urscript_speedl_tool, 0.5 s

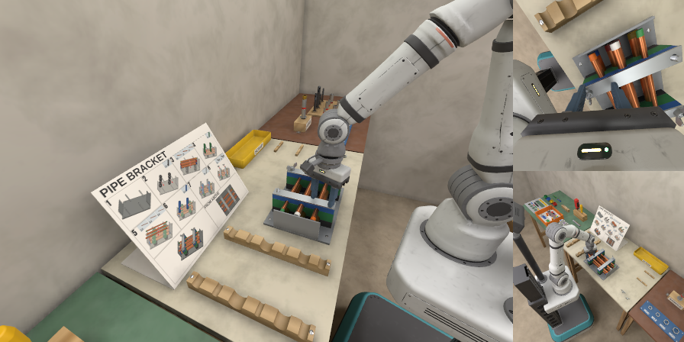R 177 446 532, 0 100 1, -70 0 71, 47. Base. Camera 558, -2 54 84, 100 4 0

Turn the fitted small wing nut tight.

speedl(in_tool([-0.036, 0.039, 0.001, -0.01, 0.00, -0.20]), a=5)
rq_move(147)
set_base([0.000, 0.000, 0.000])
